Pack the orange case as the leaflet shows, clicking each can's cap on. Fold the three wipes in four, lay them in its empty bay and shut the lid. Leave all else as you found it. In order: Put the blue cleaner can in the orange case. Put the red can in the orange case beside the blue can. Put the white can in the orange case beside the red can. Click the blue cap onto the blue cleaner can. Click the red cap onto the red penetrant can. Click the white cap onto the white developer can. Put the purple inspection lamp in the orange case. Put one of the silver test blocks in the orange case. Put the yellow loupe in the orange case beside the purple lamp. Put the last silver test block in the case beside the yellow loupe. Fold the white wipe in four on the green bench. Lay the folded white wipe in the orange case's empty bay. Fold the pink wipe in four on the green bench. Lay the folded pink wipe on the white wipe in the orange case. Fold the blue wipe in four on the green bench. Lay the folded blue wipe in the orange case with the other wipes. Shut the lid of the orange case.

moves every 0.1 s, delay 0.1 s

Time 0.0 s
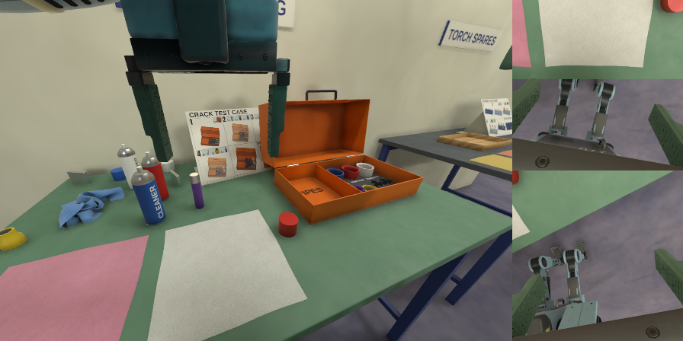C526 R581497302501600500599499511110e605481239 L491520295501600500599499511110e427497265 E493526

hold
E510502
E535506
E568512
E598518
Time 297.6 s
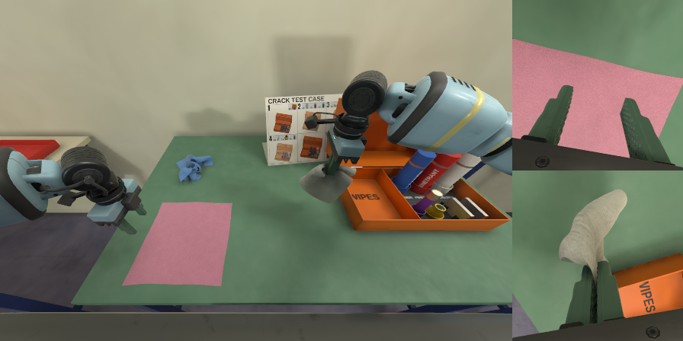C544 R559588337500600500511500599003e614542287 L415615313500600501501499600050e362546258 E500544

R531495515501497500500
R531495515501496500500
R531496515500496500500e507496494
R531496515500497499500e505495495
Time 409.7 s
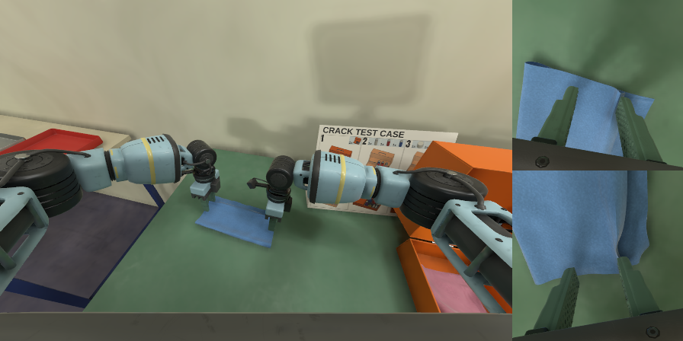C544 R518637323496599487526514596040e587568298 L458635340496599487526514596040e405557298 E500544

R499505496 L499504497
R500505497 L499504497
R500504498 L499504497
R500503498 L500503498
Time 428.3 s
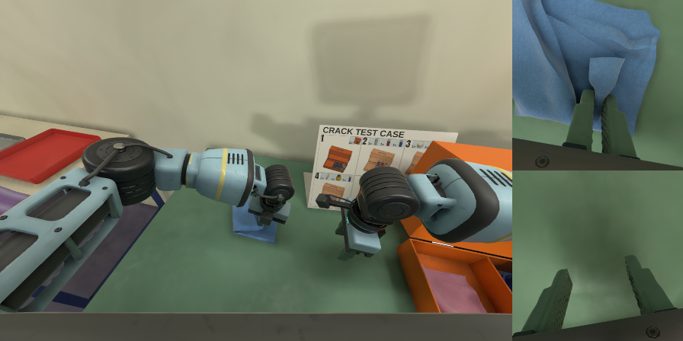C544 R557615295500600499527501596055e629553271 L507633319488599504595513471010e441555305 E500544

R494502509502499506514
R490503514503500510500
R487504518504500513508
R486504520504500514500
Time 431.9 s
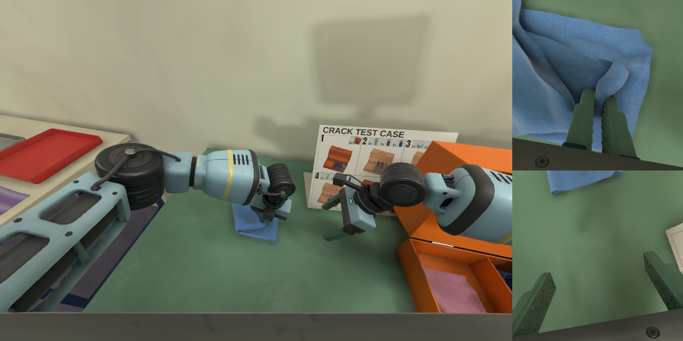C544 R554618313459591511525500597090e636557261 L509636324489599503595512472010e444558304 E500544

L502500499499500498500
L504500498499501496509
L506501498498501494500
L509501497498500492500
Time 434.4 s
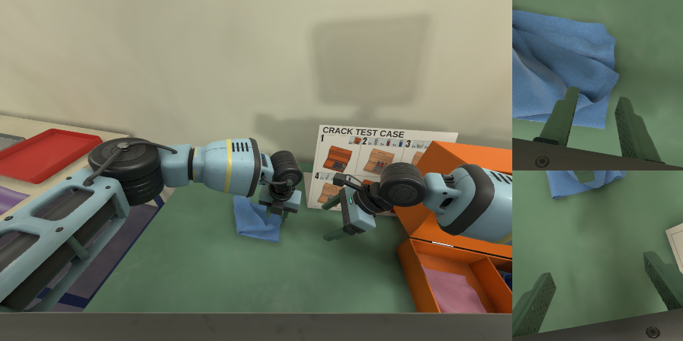C544 R554618313459591511525500597090e636557261 L515625324500600500596500471044e440554305 E500544

L471486516500500500507
L471487516
L471490518500500500506
L472493521
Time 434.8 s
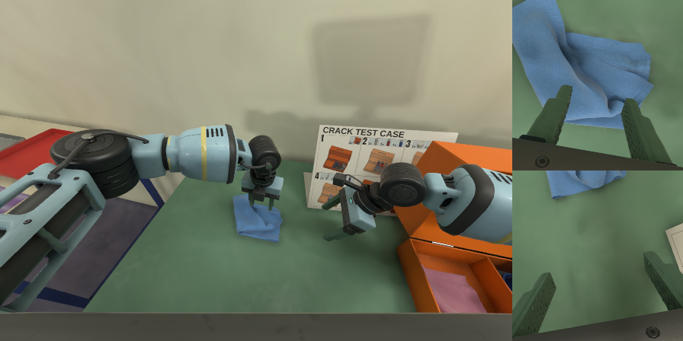C544 R554618313459591511525500597090e636557261 L504619330500600500596500471051e432551305 E500544

L473496522500500500503
L479499519
L485500514
L492500507
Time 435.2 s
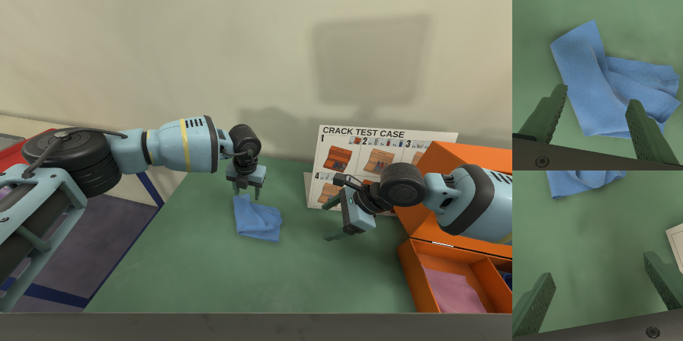C544 R554618313459591511525500597090e636557261 L492617340501600500596499471060e424550304 E500544

L498500502
hold
hold
L500502502500497501497
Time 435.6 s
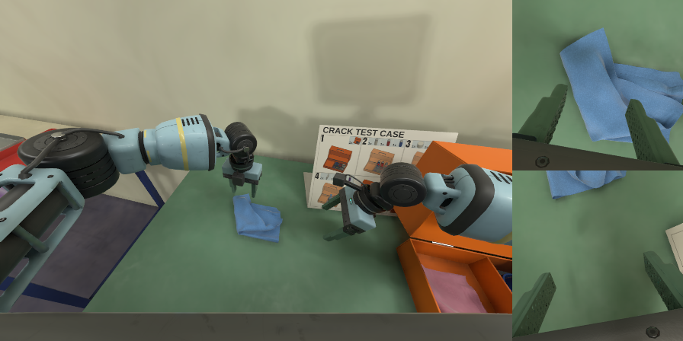C544 R554618313459591511525500597090e636557261 L491617341501600500596500471060e424550304 E500544

L500504504500493501494
L500507507500489500500
L500508509500487500490
L500508510500486500500e509502501
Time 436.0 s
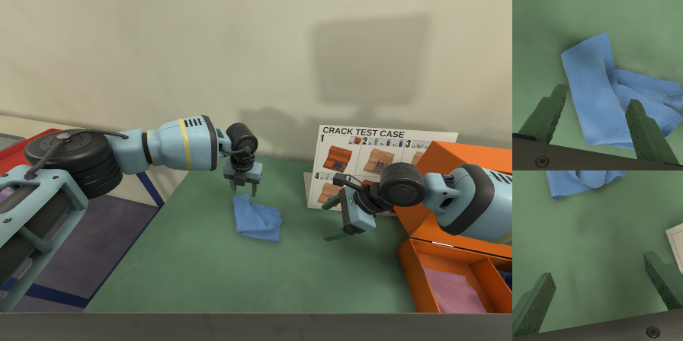C544 R554618313459591511525500597090e636557261 L491620343500600500598500483058e426552304 E500544

L501508509500485501496
L501508509500485501500
L500510509500486501496
L500509510500486500500
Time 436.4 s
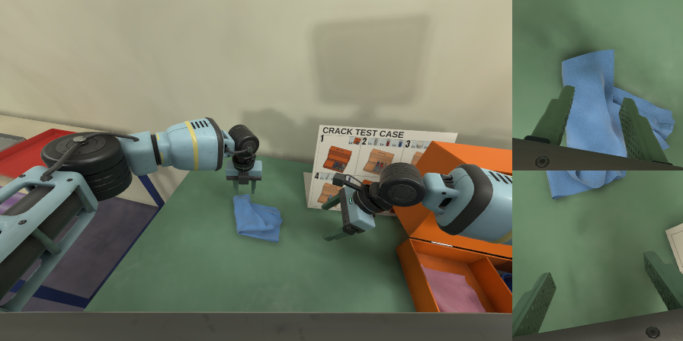C544 R554618313459591511525500597090e635557261 L491624348499600499600501505043e430553305 E500544

L500509510500486500496
L500509509501486500500
L500511508501487501500
L500517506
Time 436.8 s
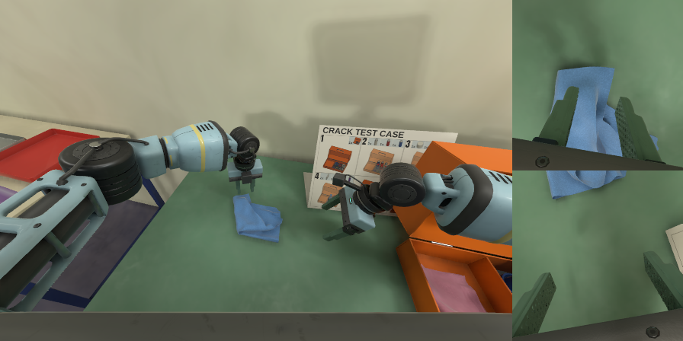C544 R554618313459591511525500597090e636557261 L491627351499600499597502523039e433556305 E500544

L501522504500498500500
L501520502
L500514501
L500507500
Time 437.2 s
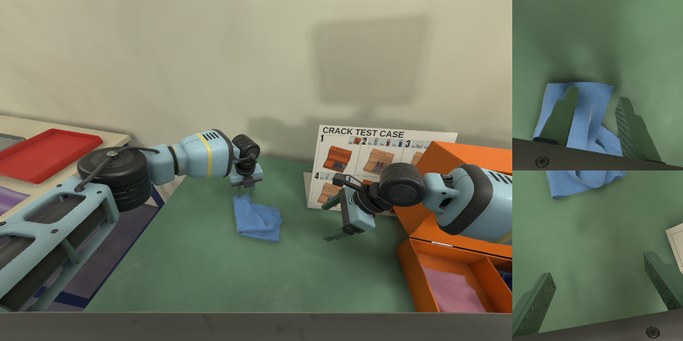C544 R554618313459591511525500597090e636557261 L492636353498600499596502530039e437561304 E500544

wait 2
L500500500
hold
L500502500
L500504500
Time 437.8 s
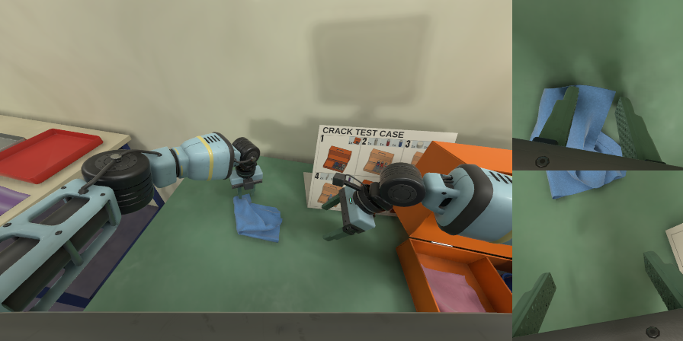C544 R554618313459591511525500597090e636557261 L492637353498600499596502529039e437561304 E500544

L500505500
L500505500
hold
hold
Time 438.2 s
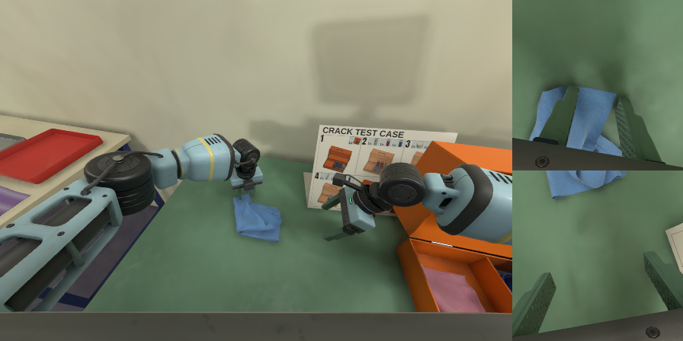C544 R554618313459591511525500597090e636557261 L492638353498600499596502529039e438562304 E500544

L500503500
hold
L500503500500500500496
L499503500
L498503499500500500496
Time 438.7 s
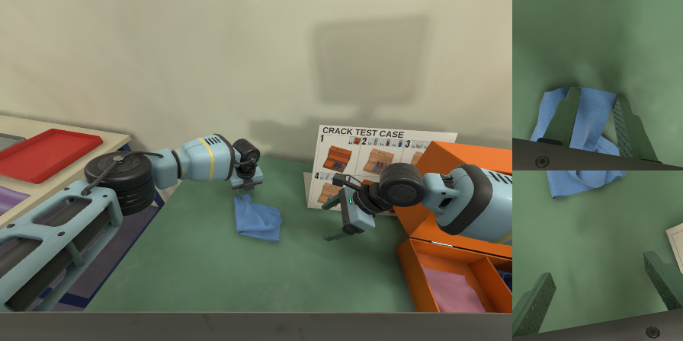C544 R554618313459591511525500597090e636557261 L492638353498600499596502529035e438562304 E500544

L497503499
L497503499500500500496
L496503499
L497503499500500500496
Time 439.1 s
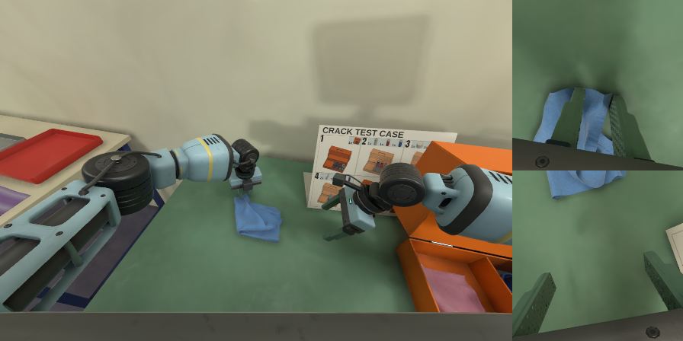C544 R554618313459591511525500597090e635557261 L491638353498600499596502529026e436562304 E500544

L497503499
L497503499500500500496
L496503499
L496503499500500500495
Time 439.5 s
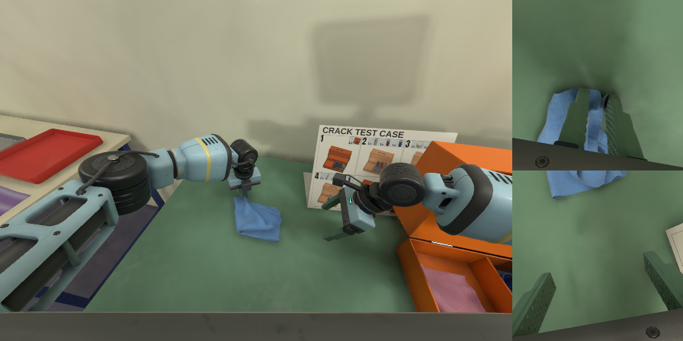C544 R554618313459591511525500597090e635557261 L490638353498600499596502529018e435562304 E500544

L496503499
L497503499
hold
hold
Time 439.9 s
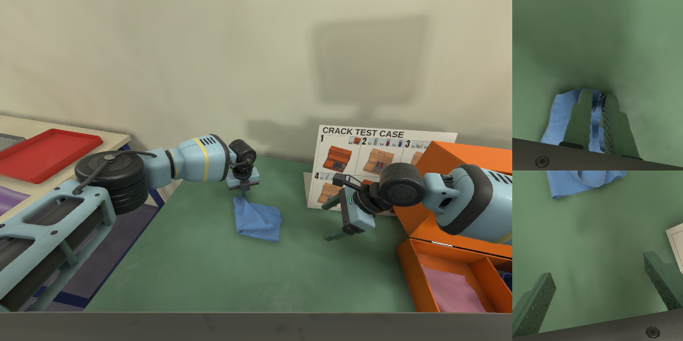C544 R554618313459591511525500597090e635557261 L489638353498600499596502529013e434562304 E500544

hold
L497503499500500500494
L495503498500500500494
hold
hold
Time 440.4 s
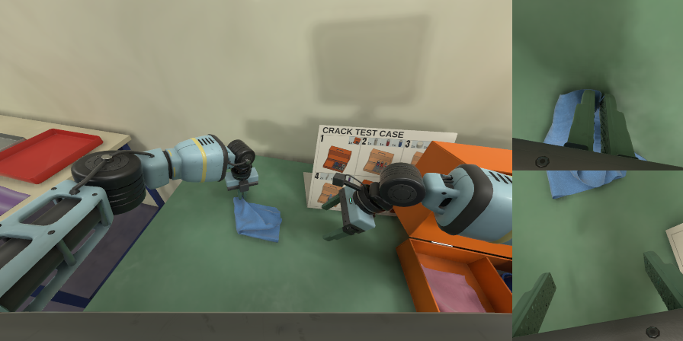C544 R554618313459591511525500597090e636557261 L488638352498600500596502529008e433562304 E500544

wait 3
L499501499
L500498499
L502494499500500499500
L504491499500500499495
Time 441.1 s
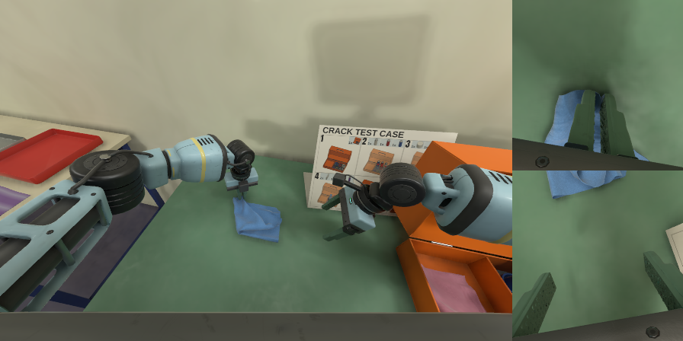C544 R554618313459591511525500597090e636557261 L488638352498600499596502529004e432561304 E500544

L505491498500502499500
L506492496500505499500
L506492496500505499500
L507492497500505500500
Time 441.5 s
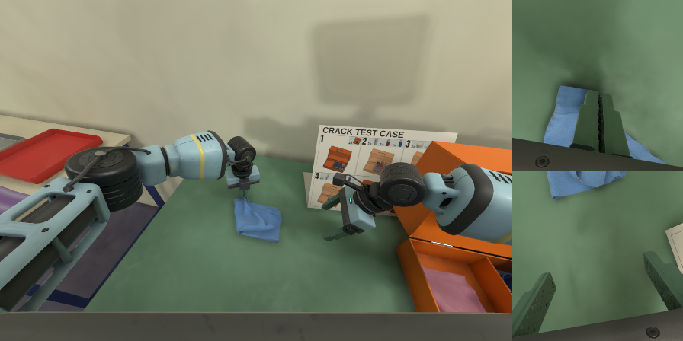C544 R554618313459591511525500597090e636557261 L490634351500600500597500525002e431559304 E500544

L506493497500504500500
L505495498500503500500
hold
hold
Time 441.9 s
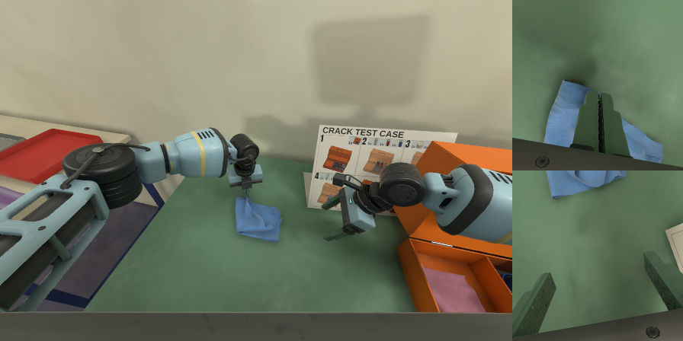C544 R554618313459591511525500597090e636557261 L492631350500600500598500520002e432558304 E500544

hold
L502498498500502499500
L505495496500504500500
L509492495500506500500
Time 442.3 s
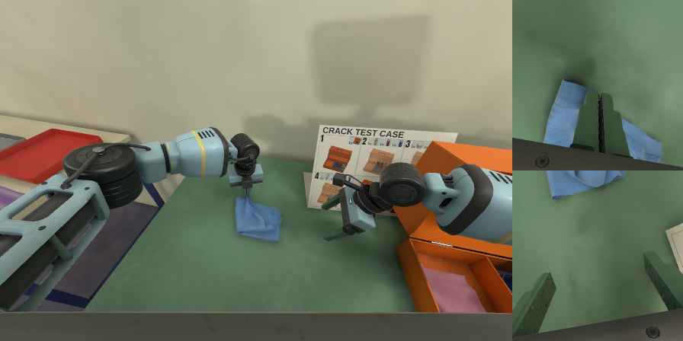C544 R554618313459591511525500597090e636557261 L493630349500600500598500518002e432557304 E500544

L512490494500508500500
L513489494500509500500
L513490494499508500500
L513494493499508500500
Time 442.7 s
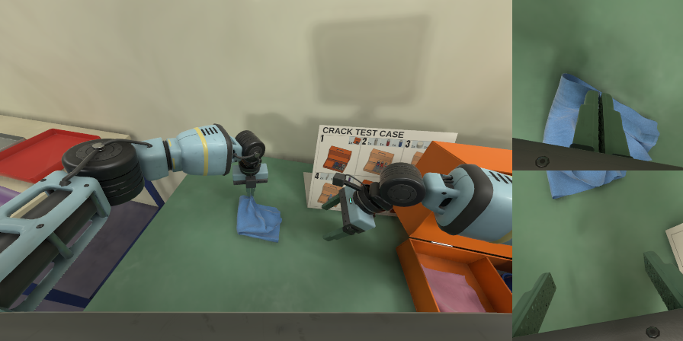C544 R554618313459591511525500597090e636557261 L497627347500600500600500508002e434555305 E500544

L514499493500508500500
L515503492500508500500
L515505492500509500500
L515506493500509500500
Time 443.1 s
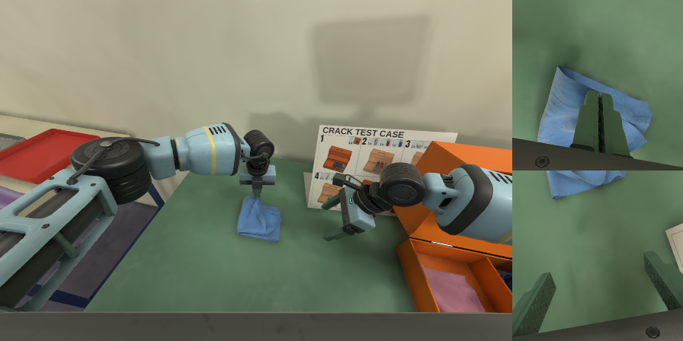C544 R554618313459591511525500597090e636557261 L504626343500600499600500494002e439556305 E500544

L516506493500508500500
L515507493500507500500
L514509494500506500500
L513510495500504500500
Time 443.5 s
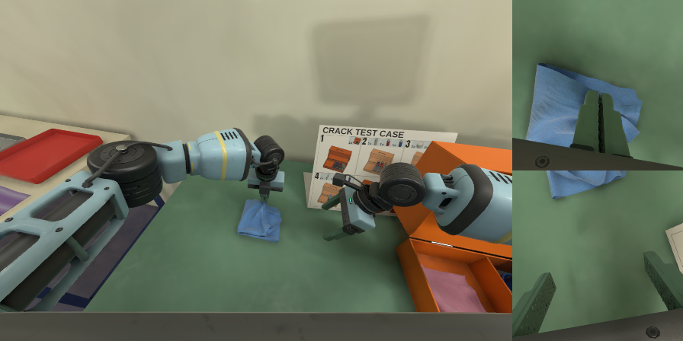C544 R554618313459591511525500597090e636557261 L510628340500600499599500484002e443557304 E500544

L513511495500503500500
L511509496500503500500
L508506497
L503503498
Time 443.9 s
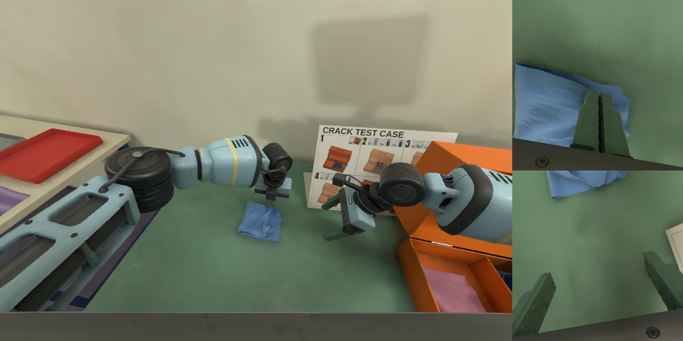C544 R554618313459591511525500597090e635557261 L515633338500600499598500478002e449560303 E500544

hold
L500500500
hold
hold
L501501500
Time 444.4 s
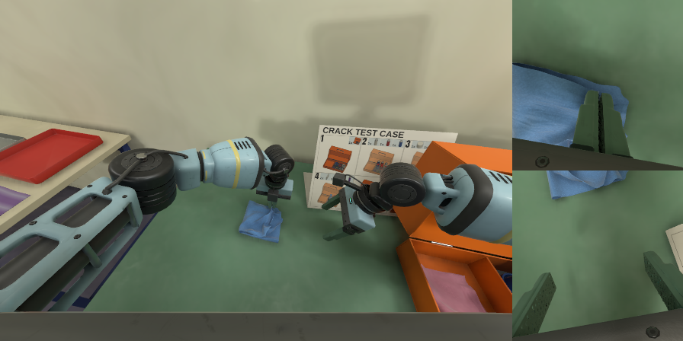C544 R554618313459591511525500597090e636557261 L516633338500600499598500478002e450560303 E500544

L503503499
L505505499
L506506499501500500510
L506506498501500500507
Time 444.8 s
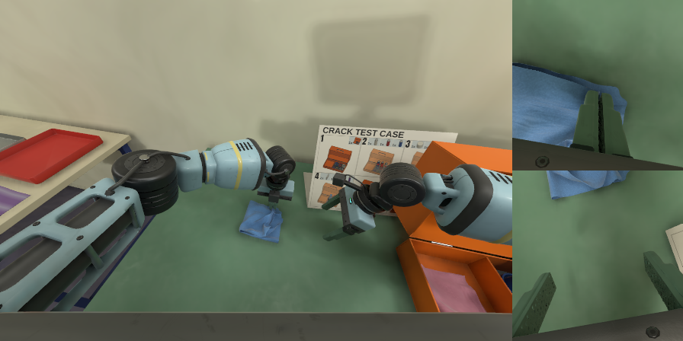C544 R554618313459591511525500597090e636557261 L517635338500600499598500478004e452561303 E500544

L507505498500500500515
L508504498
L509502498500500500520
L509501498
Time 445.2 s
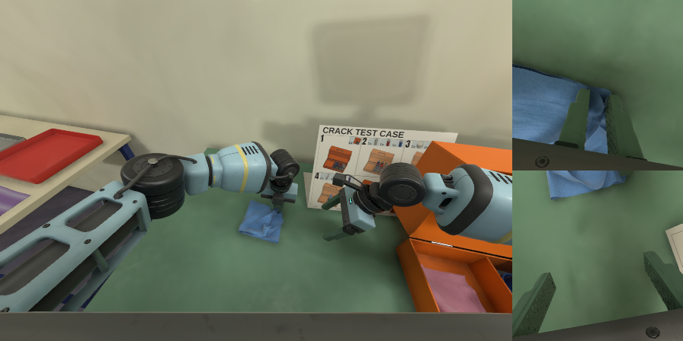C544 R554618313459591511525500597090e636557261 L521637337500600500598500478031e455562302 E500544

L510500498
L510500497
L509500497
L509501498
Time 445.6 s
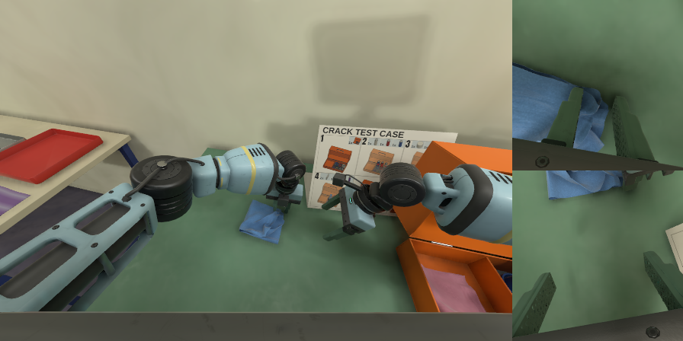C544 R554618313459591511525500597090e636557261 L525637336500600500598500478031e459563301 E500544

L509501498
L509500498
L506500499
L503500499
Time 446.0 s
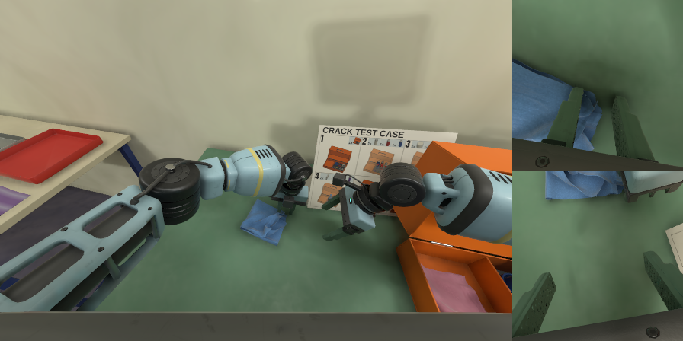C544 R554618313459591511525500597090e636557261 L528637335500600500598500478031e463563299 E500544

hold
hold
hold
L499493501
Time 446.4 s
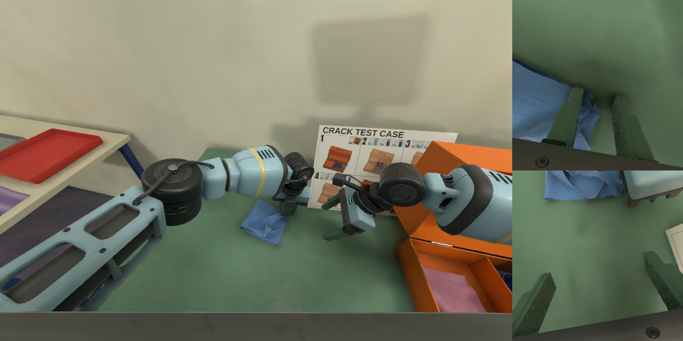C544 R554618313459591511525500597090e636557261 L529637334500600500598500478031e463563299 E500544

L498485500500500500505
L494477498
L489475495500500500505
L482477493
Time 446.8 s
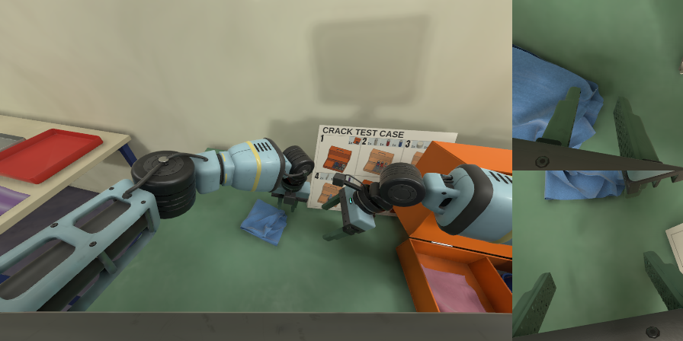C544 R554618313459591511525500597090e635557261 L526628334500600500598500478041e457558302 E500544

L476482489499500500506
L472485487
L471486486500500500508e464485505
L473488484
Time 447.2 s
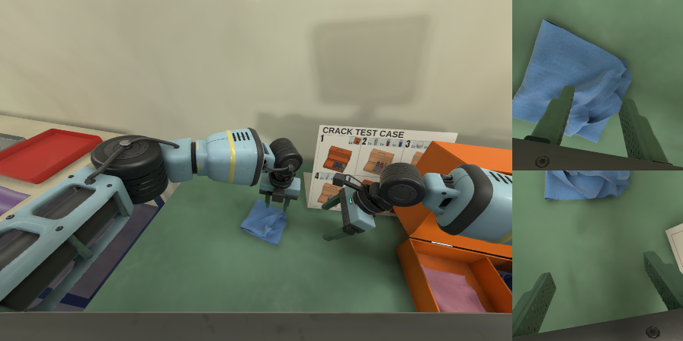C544 R554618313459591511525500597090e636557261 L515621328500600500598500478055e443552305 E500544

L475490482499500500505
L480495483
L487499486
L494501492
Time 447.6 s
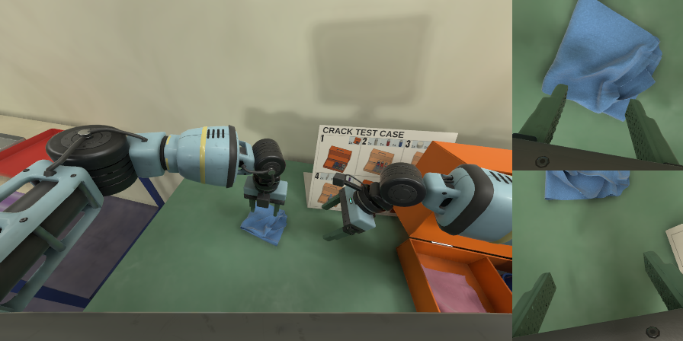C544 R554618313459591511525500597090e636557261 L507618321500600500598500478060e432549305 E500544

hold
L500500499
hold
hold
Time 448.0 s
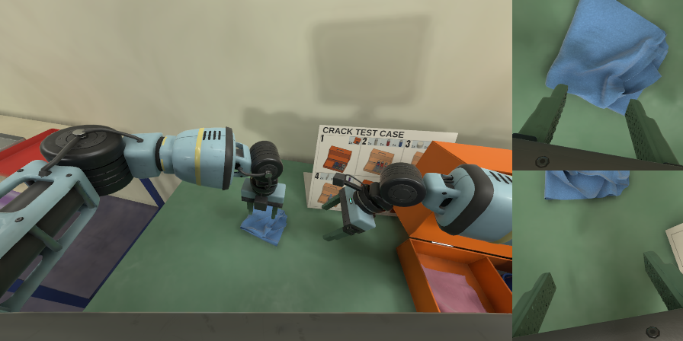C544 R554618313459591511525500597090e636557261 L506618321500600500598500478060e431549305 E500544

L502502496500502500500
L503505492500505500500
L504508486500507500500
L505509482500508500500
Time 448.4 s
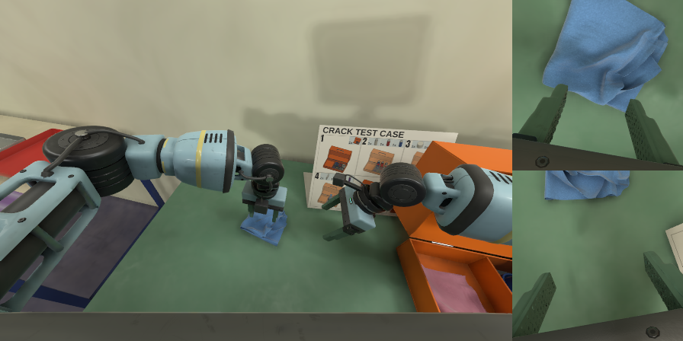C544 R554618313459591511525500597090e636557261 L507620317500600500596500472060e432550305 E500544

L506510480500509500500
L506510481500509500500
L505508485500508500500
L504506489500506500500
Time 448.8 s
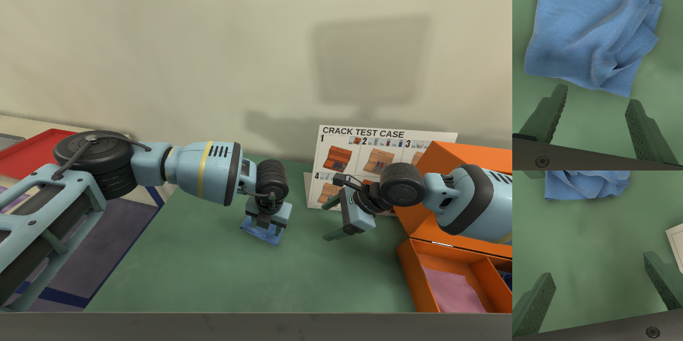C544 R554618313459591511525500597090e636557261 L509624310500600500592500461060e433552305 E500544

L502503494
hold
hold
hold
L500500501500496500500
